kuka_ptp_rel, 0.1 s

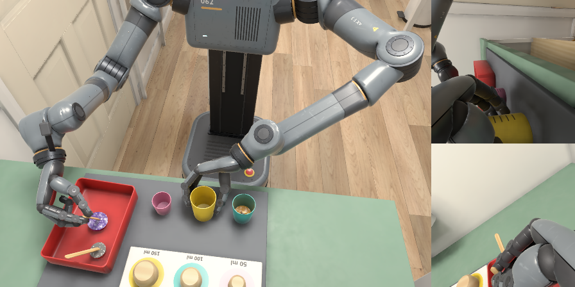R joints 30 31 -2 91 56 -58 65, 729 -227 115, 27 88 -39, 90 -38 -22, 0, tips 17 38 123, 24 53 125, 6 52 125, -14 43 56. L joints 77 61 -97 107 9 -8 15, 622 9 42, 76 -14 -63, 17 99 -1, 47, tips 16 -12 124, 26 -74 125, 6 -76 124, -15 -75 121. Torso joints 511. Camera 976 98 752, -60 -10 -79, -17 99 0

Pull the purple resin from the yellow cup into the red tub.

R: SET_thumb({thumb_x -0.2, thumb_y -1.5, thumb_z -0.5})
R: SET_index({index_x 0.0, index_y 1.3, index_z -1.0})
R: SET_middle({middle_x 0.0, middle_y 2.0, middle_z -0.3})
L: PTP_REL {A1 -0.03, A2 -0.10, A3 0.01, A4 -0.19, A5 0.01, A6 0.08, A7 -0.02}
L: GRIP(48.5)
L: SET_thumb({thumb_x -0.2, thumb_y 1.5, thumb_z 0.1})
L: SET_index({index_x 0.1, index_y -2.0, index_z 0.1})
L: SET_middle({middle_x 0.0, middle_y -1.9, middle_z 0.0})
L: SET_ring({ring_x -0.1, ring_y -1.7, ring_z 0.3})
